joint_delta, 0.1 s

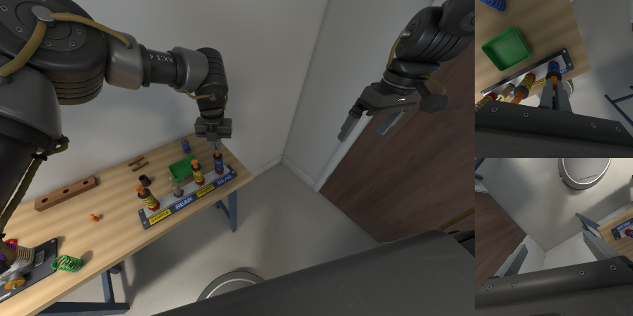R joints -10 137 18 126 -61 37 148, 374 -416 305, 0 0 -100, 0 100 0, 110. L joints 116 -14 -125 73 -56 36 -18, 549 -45 160, 0 0 -100, -31 -95 0, 7. Torso joints 740. Base. Camera 126 -19 584, 64 -16 -75, -23 -97 0

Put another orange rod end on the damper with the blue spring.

R499500500499500500499500 L505499491506516498221493 B500500500
